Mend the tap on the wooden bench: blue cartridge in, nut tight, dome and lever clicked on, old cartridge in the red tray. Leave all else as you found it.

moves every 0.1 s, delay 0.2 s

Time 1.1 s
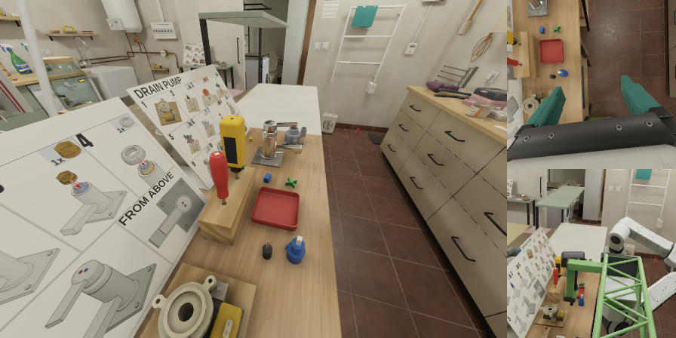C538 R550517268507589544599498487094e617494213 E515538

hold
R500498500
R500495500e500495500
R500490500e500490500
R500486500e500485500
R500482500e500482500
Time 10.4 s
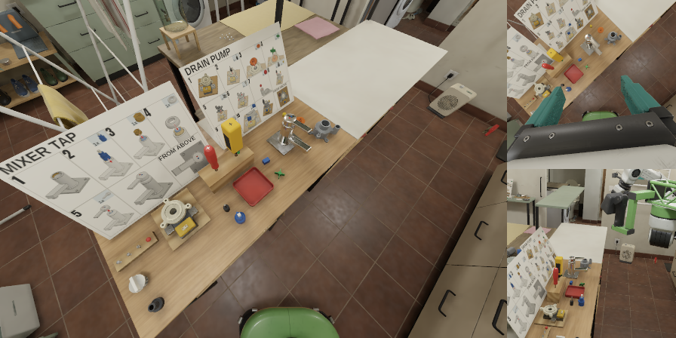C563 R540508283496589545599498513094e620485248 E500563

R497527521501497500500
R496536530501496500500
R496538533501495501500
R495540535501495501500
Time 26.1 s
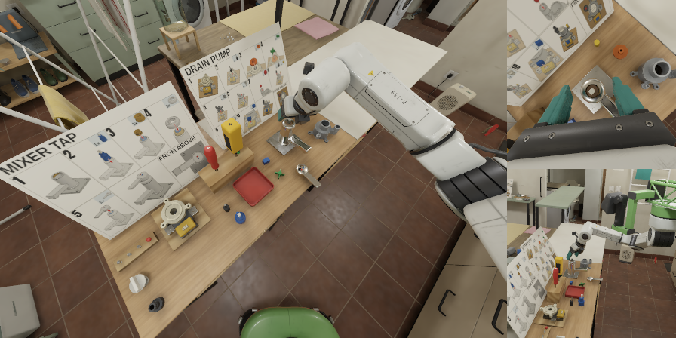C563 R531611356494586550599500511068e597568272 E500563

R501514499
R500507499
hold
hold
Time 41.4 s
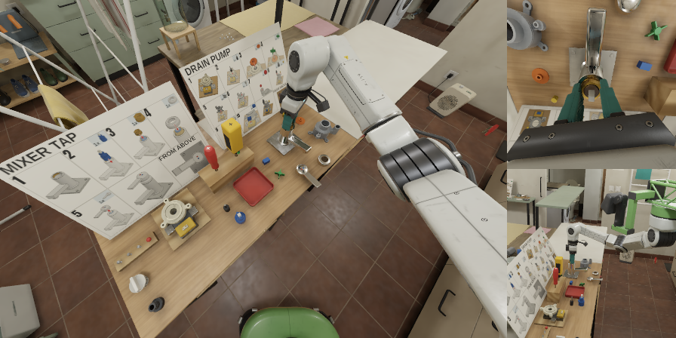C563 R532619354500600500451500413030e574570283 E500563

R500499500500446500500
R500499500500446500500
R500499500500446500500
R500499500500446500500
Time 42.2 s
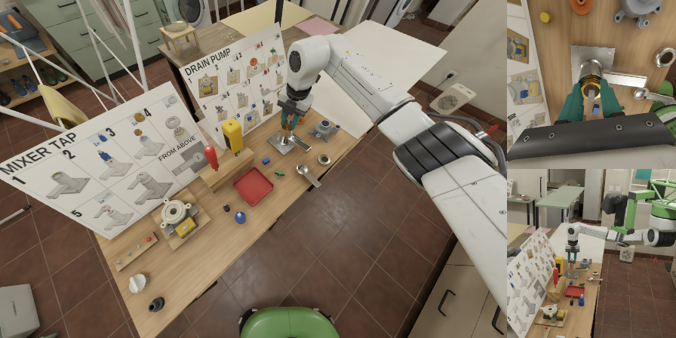C563 R532619354500600500588500453030e578562285 E500563

R500499500500446500500
R501499500500445500500
R501499500500445500500
R501499500500446500500
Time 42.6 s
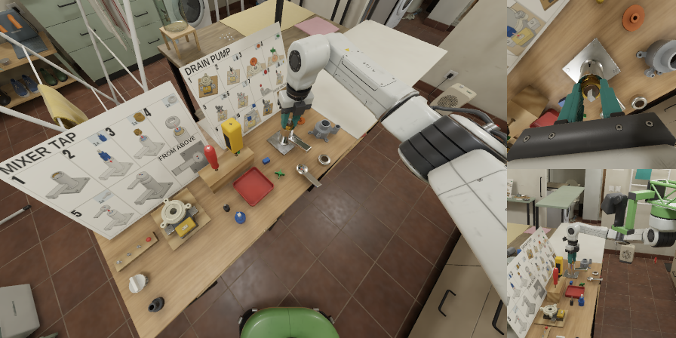C563 R532619354500600500595500532030e579559286 E500563

R500499500500446500500e500497501
R500499500500446500500
R500499500500446500500
R501499500500446500500
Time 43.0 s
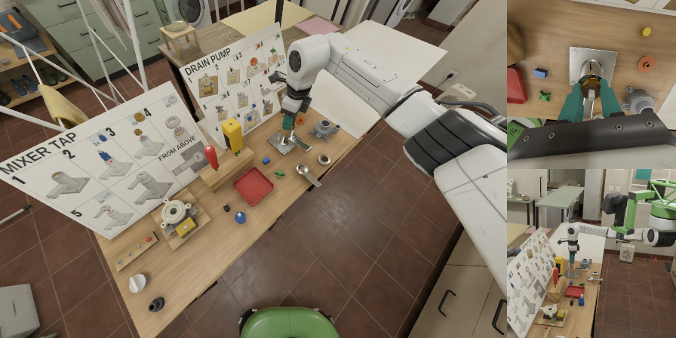C563 R532619354500600500543500591030e579557287 E500563

R501499500500446500500
R501499500500446500500
R501499500500446500500
R501499500500446500500e500499501
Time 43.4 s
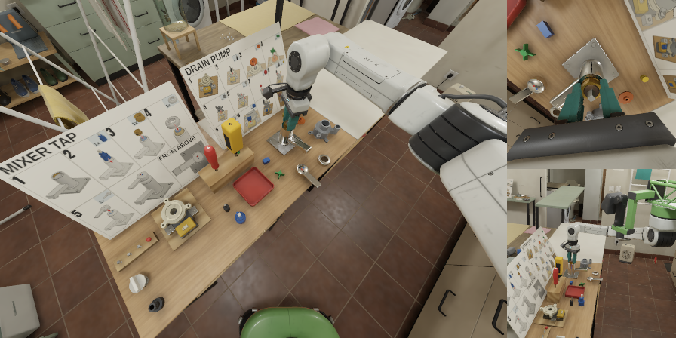C563 R532619354500600500464500593030e580554287 E500563

R501499500500446500500
R500499500500446500500
R500499500500458500500
R501499500500479500500
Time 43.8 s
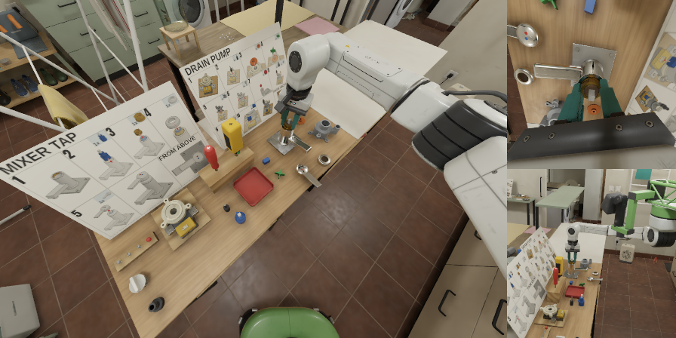C563 R532619354500600500408500539030e581553288 E500563

hold
hold
R500499500500501500511
hold
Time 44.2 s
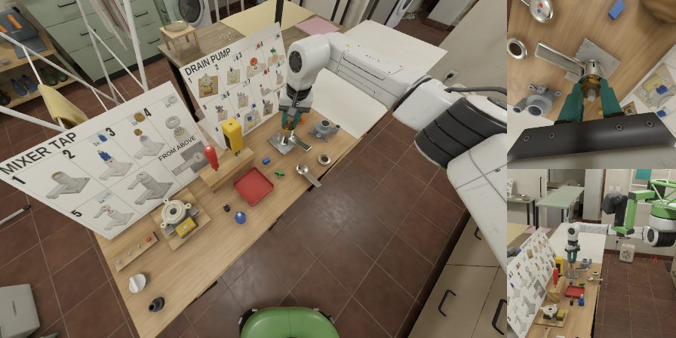C563 R532619354500600500401500511030e581552288 E500563

hold
hold
hold
hold
R500500500500503500500
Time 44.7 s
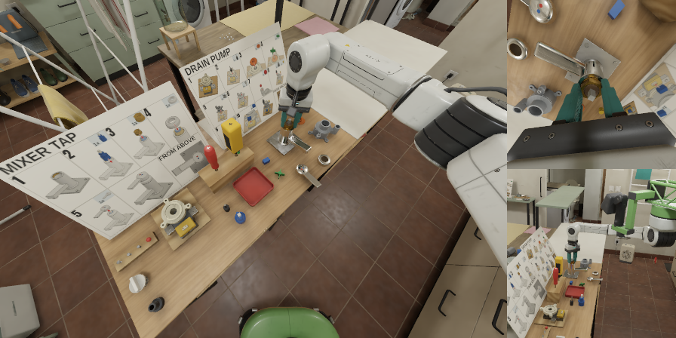C563 R532619354500600500401500512038e581551288 E500563

R500500500500522500500
R500500500500543500500
R500499499500552500500
R500499499500554500500
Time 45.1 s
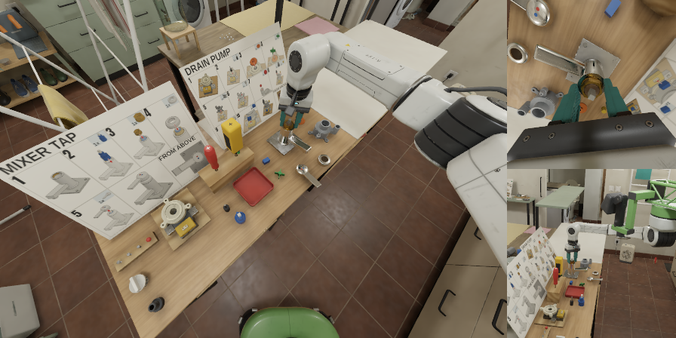C563 R532619354500600500403500525041e581552288 E500563

R500500500500554500500e499507498
R500500500500554500500
R500500500500554500500
R500499500500554500500
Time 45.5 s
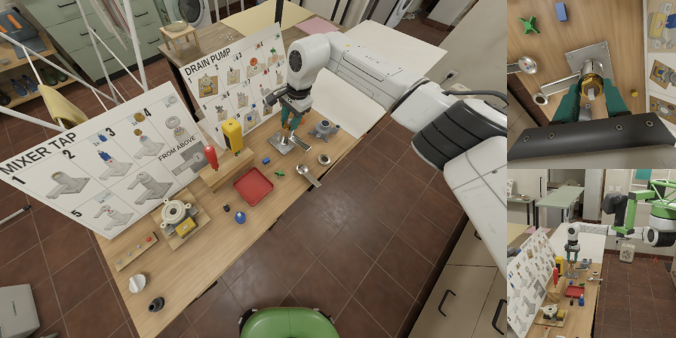C563 R532619354500600500450500586041e580553288 E500563

R500499500500554500500
R500500500500554500500e498508497
R500500499500554500500
R500500499500554500500
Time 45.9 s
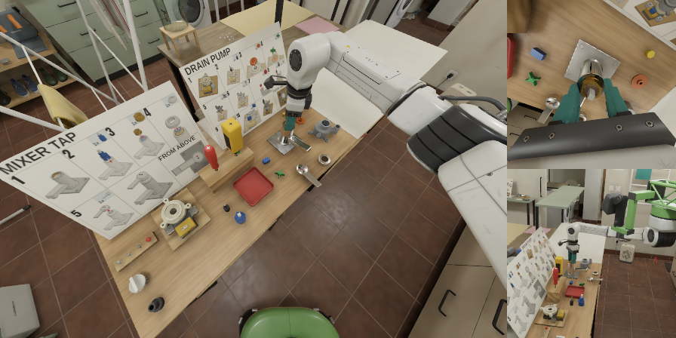C563 R532619354500600499528501596041e580555287 E500563

R500499500500554499500
R500500500500554499500
R500500500500554500500
R500499500501554500500e498509497
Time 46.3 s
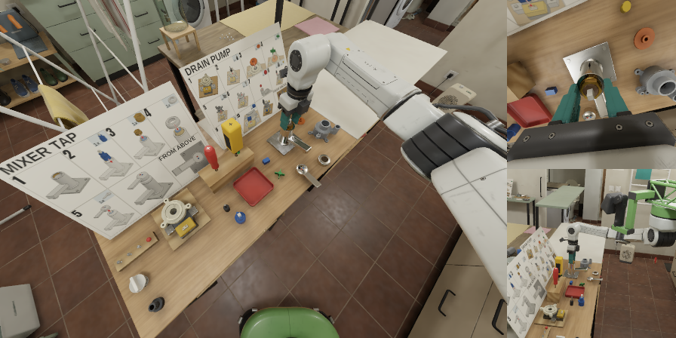C563 R532619354500600499588500547041e579558286 E500563

R500499500500554500500
R500500499500554500500
R500500500500554499500
R500500499500553499500
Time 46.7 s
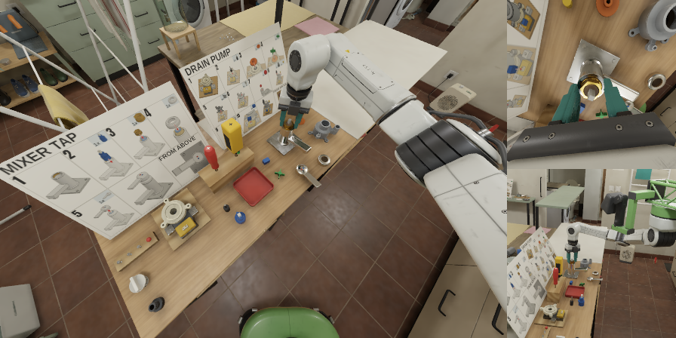C563 R532619354499600500595500468041e578562285 E500563

R500500500500554500500
R500499500500554500500e495510497
R499500500500554500500
R499500500500554500500
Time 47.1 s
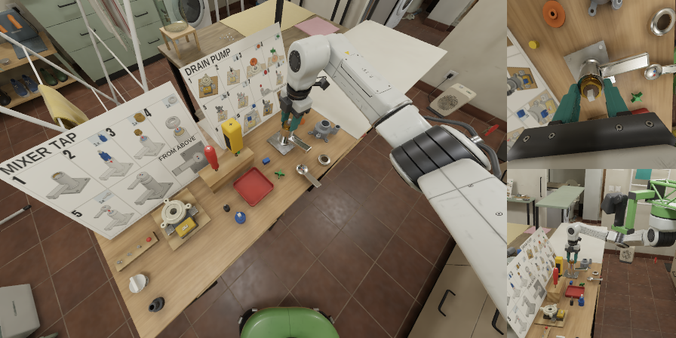C563 R532619354500600500543500410041e577564284 E500563

R501499500500554500500
R501499499500550500500
R500500499500531500500
R499500500500511500500
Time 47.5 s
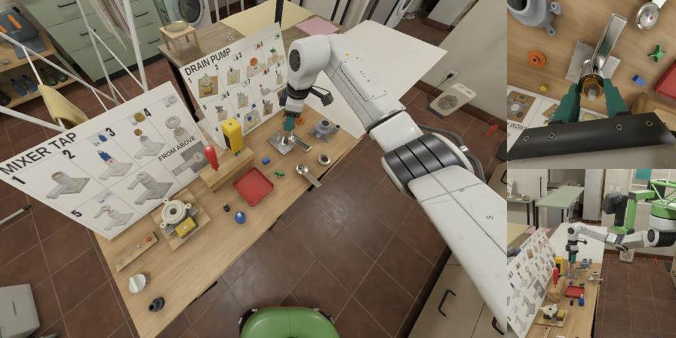C563 R532619354500600500465500406041e575568283 E500563

hold
R500499500
R500500499500500500460
hold
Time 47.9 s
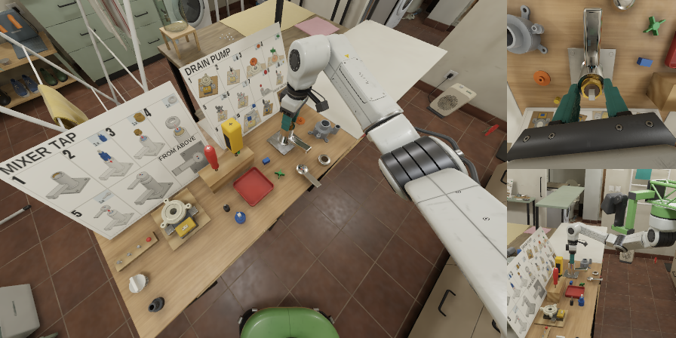C563 R532619354500600500440500420041e574569283 E500563

hold
hold
hold
hold
R500499500500496500500
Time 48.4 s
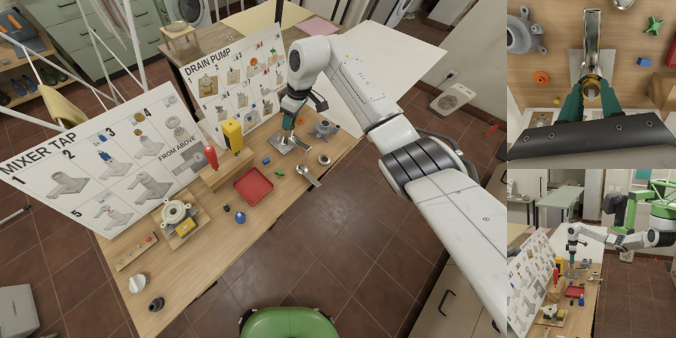C563 R532619354500600500440500420030e574569283 E500563

R500499500500478500500
R500499500500458500500
R500499500500448500500
R501499500500446500500
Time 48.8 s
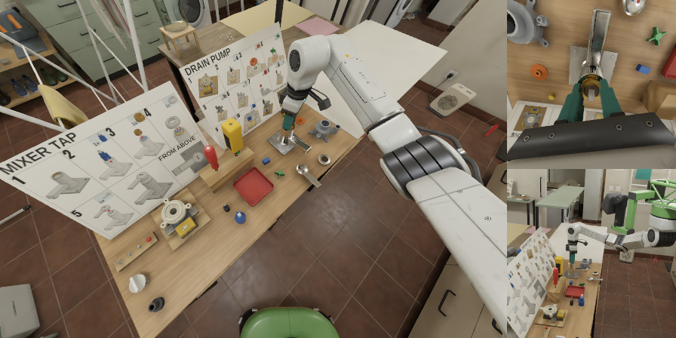C563 R532619354500600500459500409030e575568283 E500563

R501499500500446500500
R500499500500446500500e502494502
R500499500500446500500
R500499500500446500500
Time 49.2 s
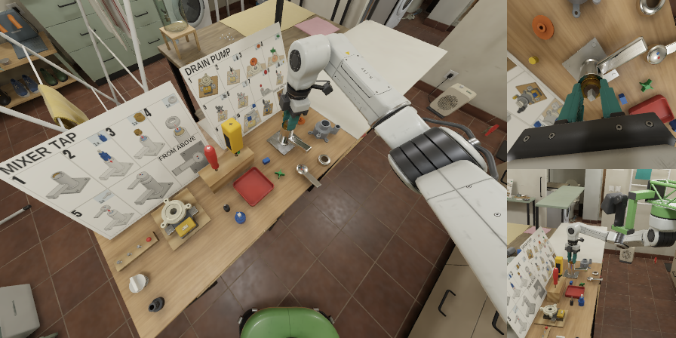C563 R532619354500600500537500407030e577565284 E500563

R500499500500446500500
R501499500500446500500
R501499500500446500500
R501499500500446500500
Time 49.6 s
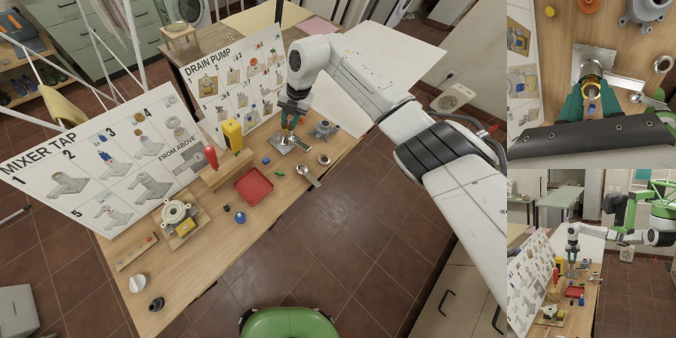C563 R532619354500600500593500463030e578562285 E500563

R500499500500446500500e502496501
R500499500500445500500
R500499500500445500500
R501499500500446500500
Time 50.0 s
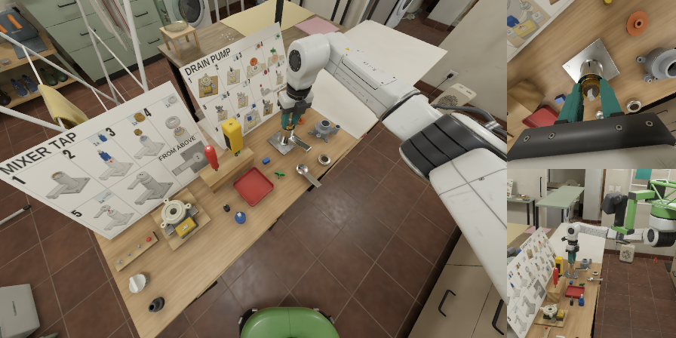C563 R532619354500600500591500541030e579559286 E500563

R501499500500446500500
R501499500500446500500
R501499500500446500500e501497501
R501499500500446500500
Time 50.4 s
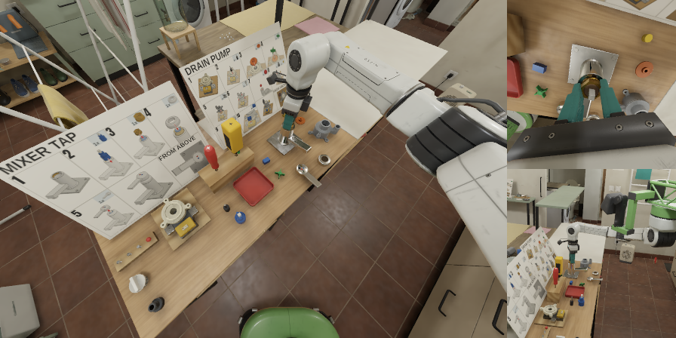C563 R532619354500600500533500594030e580556287 E500563

R500499500500446500500
R500499500500446500500
R501499500499446500500
R501499500499446500500
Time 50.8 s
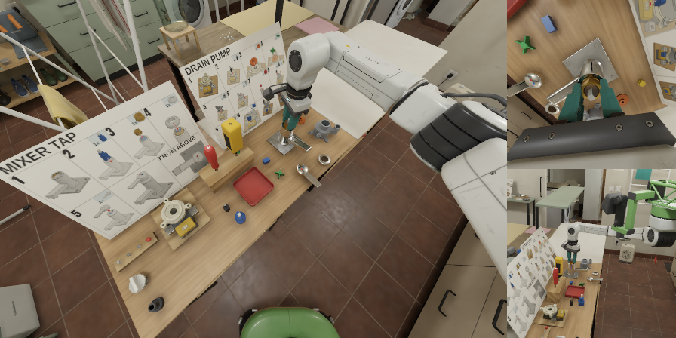C563 R532619354500600500455500589030e580554287 E500563

R501499500500446500500
R501499500500449500500e500498501
R501499500499468500500
hold
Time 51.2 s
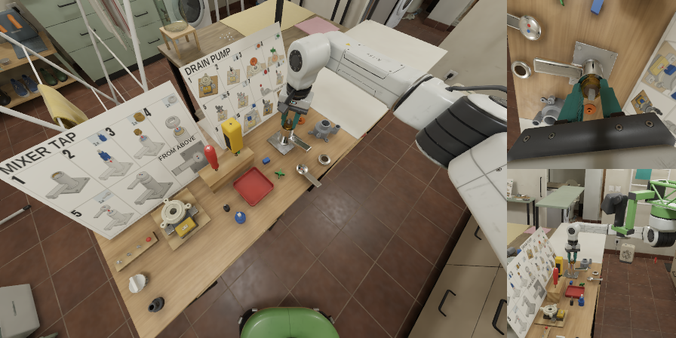C563 R532619354500600500405500530030e581551288 E500563

R500499500500498500500
hold
hold
R501499500500501500511
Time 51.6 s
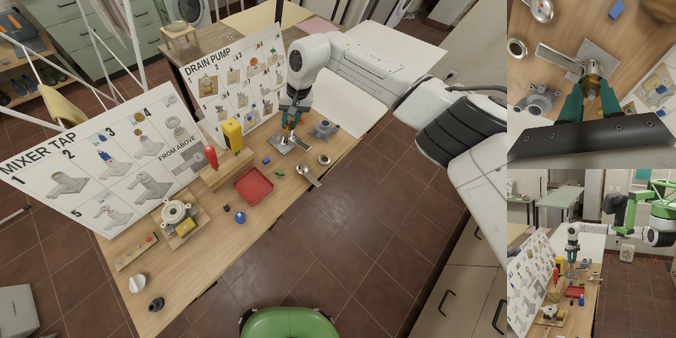C563 R532619354500600500401500511030e581551288 E500563

hold
hold
hold
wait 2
R499500500500503500500
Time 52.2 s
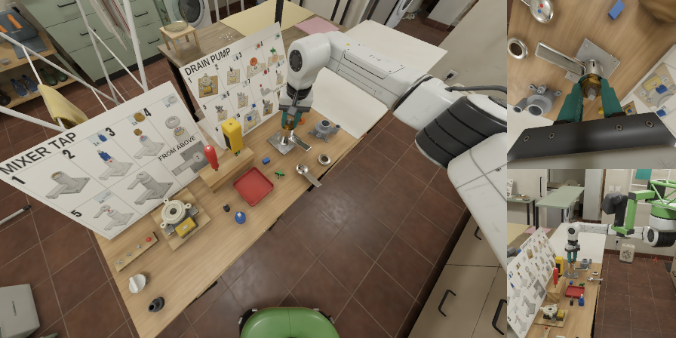C563 R532619354500600500401500511036e581551288 E500563

R499500500500522500500
R500500499500543500500
R500500499500552500500
R500499500500554500500
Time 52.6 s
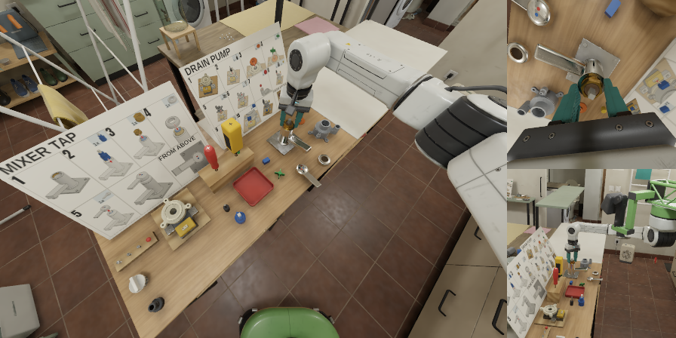C563 R532618354500600500403500525041e581551288 E500563

R500499500500554500500e498506499
R500500500500554500500
R500500500500554500500
R500499500500554499500
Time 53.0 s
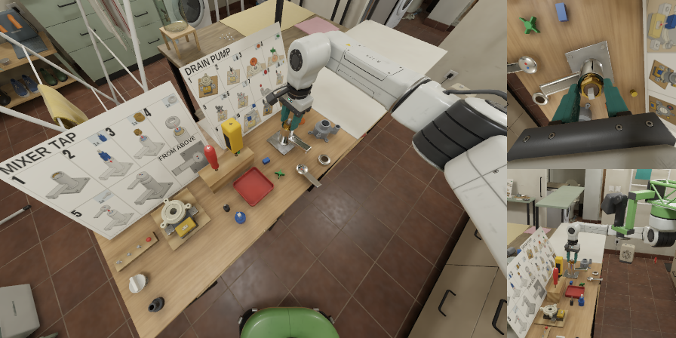C563 R532618354500600500449500586041e580553288 E500563

R500499500500554499500
R500500499500554500500e498508498
R500500499500554500500
R500500500500554500500
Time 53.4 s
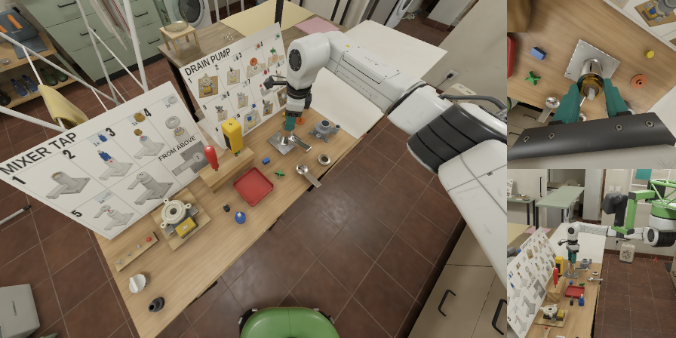C563 R532619354500600499527500596041e580555287 E500563

R500499500501554499500
R500500499501554499500
R500500500500554500500e498509497
R500500500500554500500
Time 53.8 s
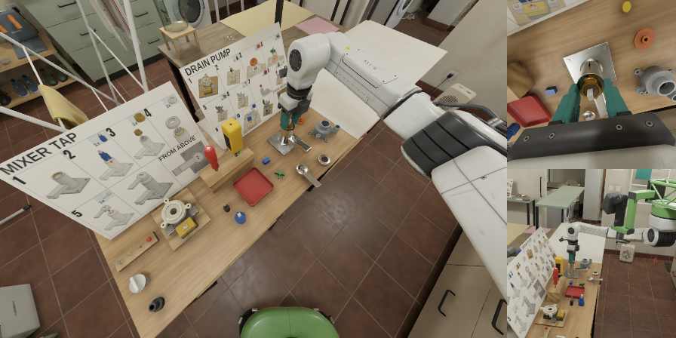C563 R532619354500600500588500547041e579558286 E500563

R500499500500554500500
R500499500500554500500
R500500500500554500500
R500500499500554499500
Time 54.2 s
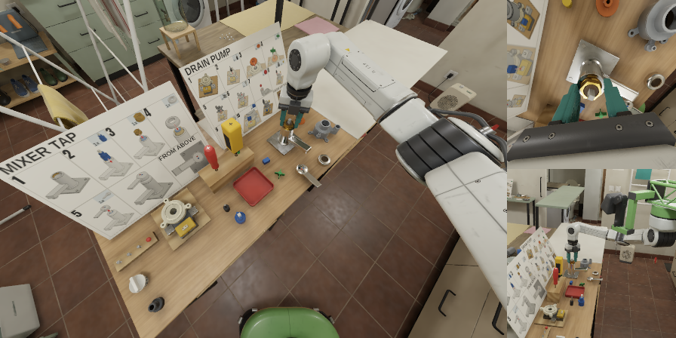C563 R532619354500600500595500469041e578561286 E500563

R500499499500554499500e495509497
R500500500500553500500
R500500500500553500500
R500500500500554499500
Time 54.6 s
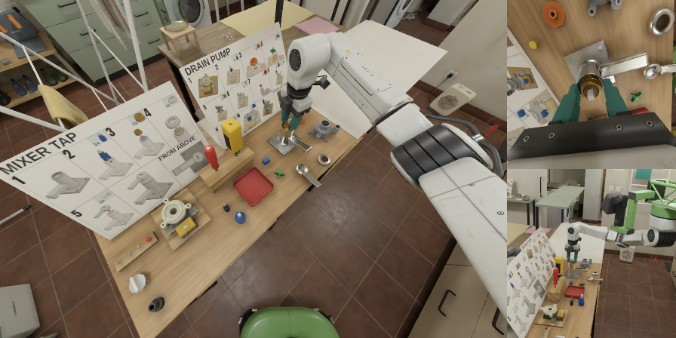C563 R532618354500600500543500410041e577564285 E500563

R500499500500554499500
R500500499500550500500
R500500500500532500500
R499499500500512500500
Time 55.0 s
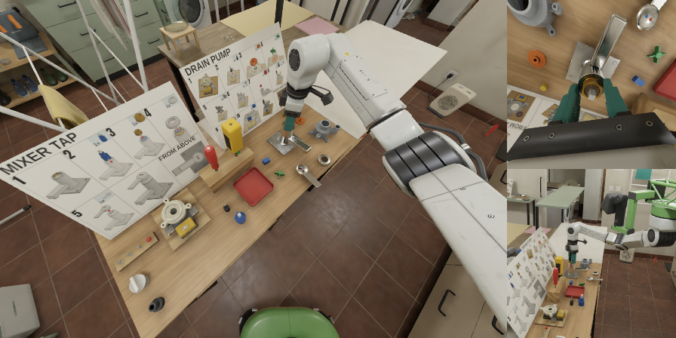C563 R532619354500600499466500406041e575567284 E500563

hold
hold
R500500500500499500460
hold
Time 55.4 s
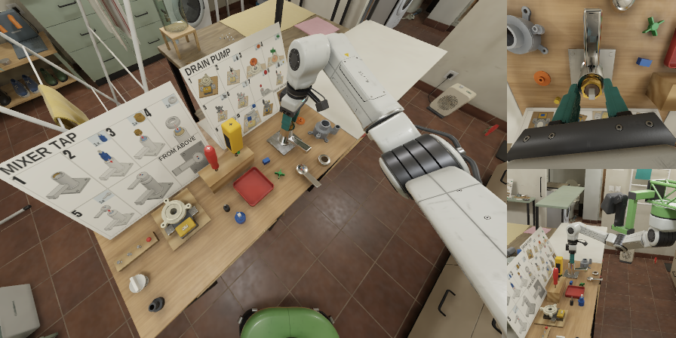C563 R532619354500600499440500420041e574568283 E500563

hold
hold
hold
hold
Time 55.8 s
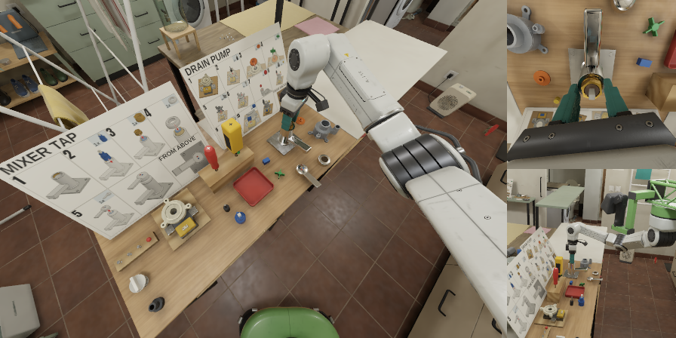C563 R532619354500600499441500419040e574568283 E500563

R501499500500497500500
R501499500500478500500
R501499500500458500500
R501499500500448500500
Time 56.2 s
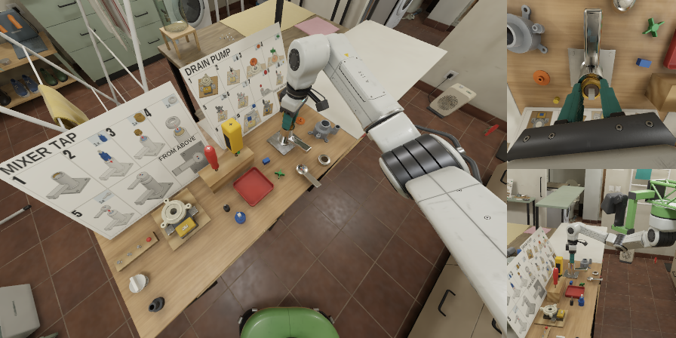C563 R532619354500600499442499418030e574568283 E500563

R501499500500446500500e504495501
R501499500500446500500
R501499500500446500500
R501499500500447500500
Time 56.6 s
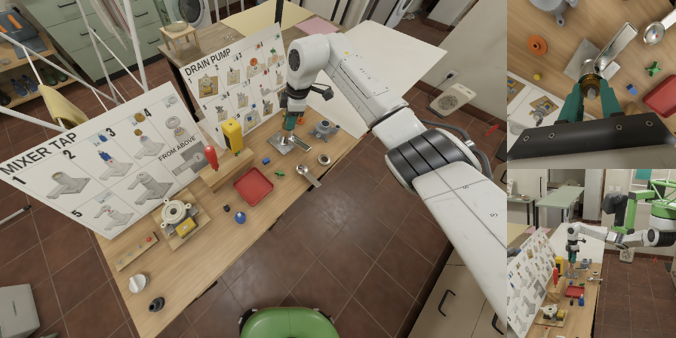C563 R532619354500600499508499400030e576565284 E500563

R501499500500447500500
R501499500500446500500
R501499500500446500500
R501499500500446500500
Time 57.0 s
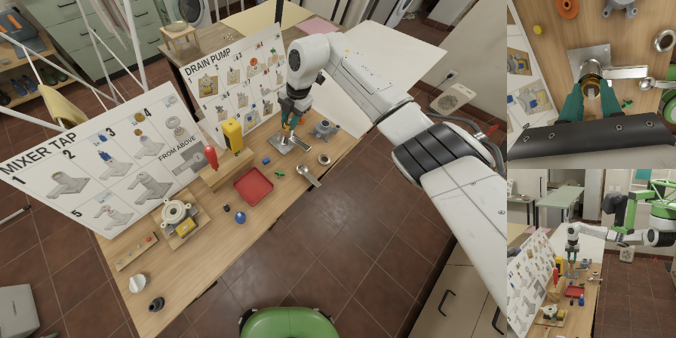C563 R532619354501600500577499436030e578562285 E500563

R501499500500446500500e502496501
R501499500500447500500
R500499500500447500500
R500499500500446500500
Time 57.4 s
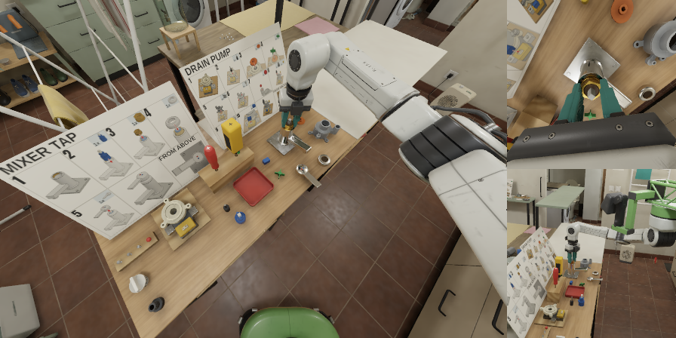C563 R532619354500600500599500512030e579559286 E500563

R501499500500446500500
R501498500500446500500
R500498500499446500500
R500498500499446500500e500496501
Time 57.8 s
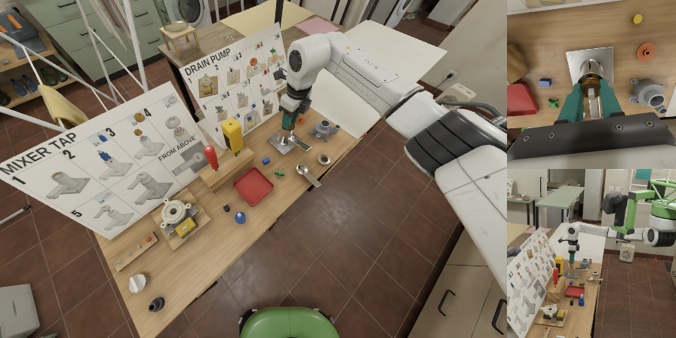C563 R532619354500600501561500579030e580556287 E500563

R500497500500446500500
R500497500500447499500
R500497500500450499500
R500498500500468500500
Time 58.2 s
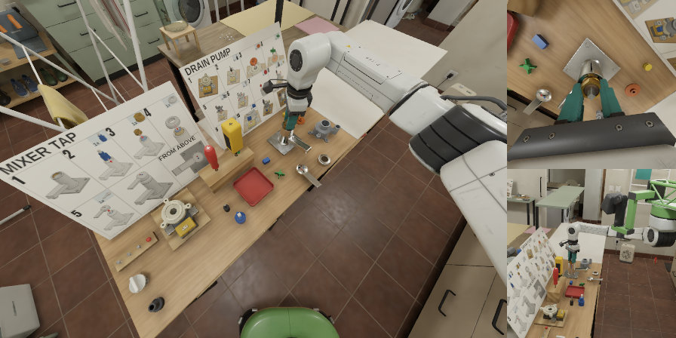C563 R532618354500600500485500599030e581554287 E500563

hold
hold
R500499500500500500500
hold
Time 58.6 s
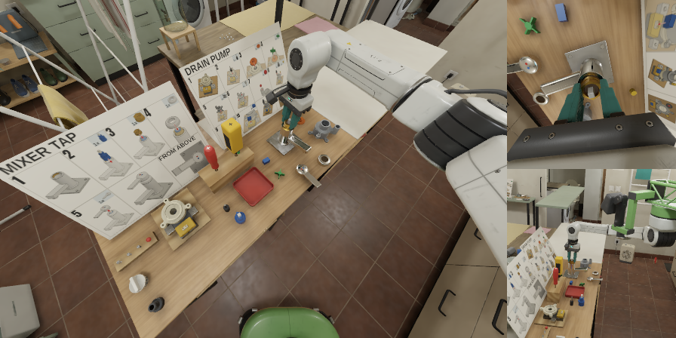C563 R532618354500600500441500581030e581552288 E500563

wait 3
R500497499
R500494499
R500491500
R500489500
R500486500
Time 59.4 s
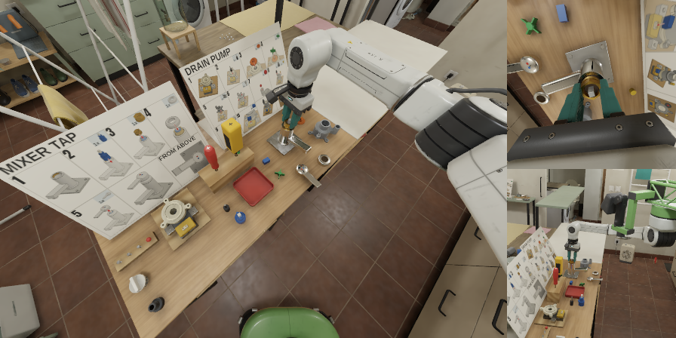C563 R532616354500600500441500581030e581552288 E500563

R500484500
R500483500
R500483499500501500500
R500488496500506500500
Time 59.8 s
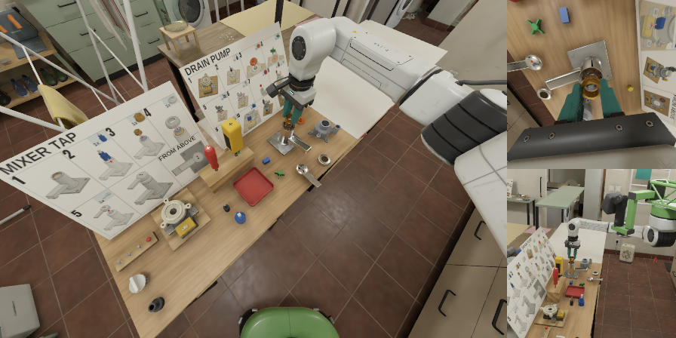C563 R532611354500600500441500581030e582549288 E500563

R501493491499511500500
R501498482499515500500e511508493
R500501473500518500500
R500506464500519500500
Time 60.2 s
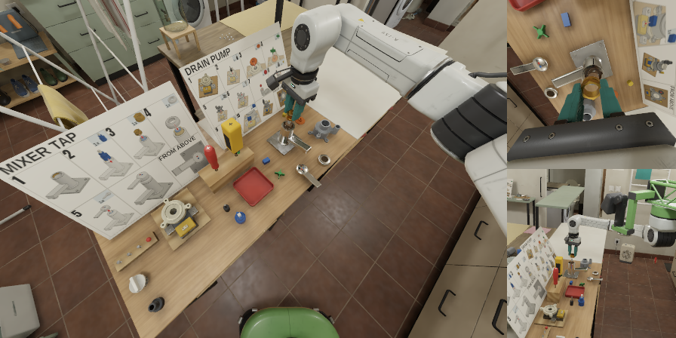C563 R532606352500600500449500586030e584547288 E500563

R501509456500518500500
R501514452499518500500
R501517450499518500500e521525477
R501520450499517500500e518528475
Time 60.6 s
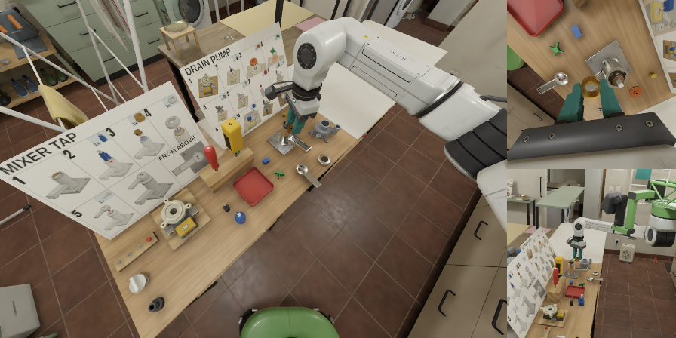C563 R532608338500600501473499596030e593553281 E500563

R501523451499517500500
R501526454499518500500
R501530456500518500500
R501533463500518500500
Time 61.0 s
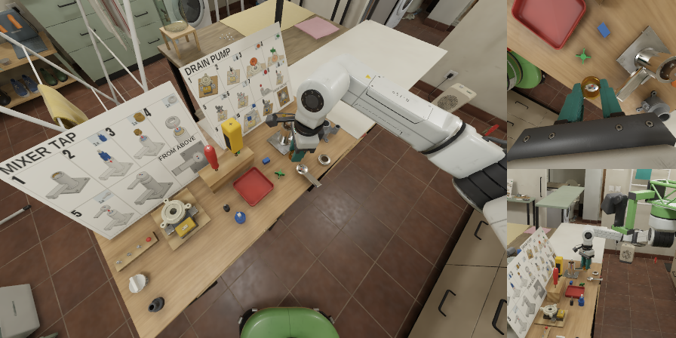C563 R532616316500600500499500600030e601564271 E500563

R501534471499518500500e501530474
R500531481499515500500
R500526490500512499500
R500518497500507499500
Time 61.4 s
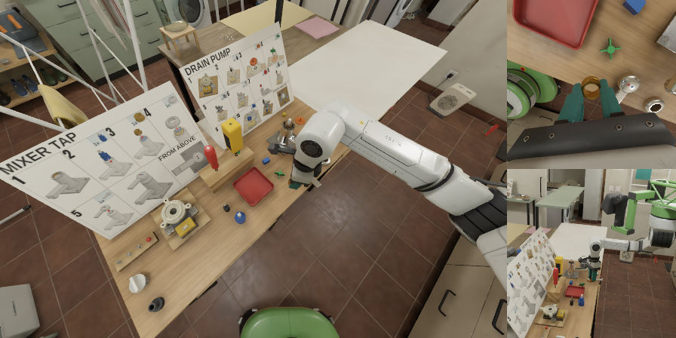C563 R533631300500600500526500596030e604576259 E500563

R500512499
R500508500
R500506500
R500503500
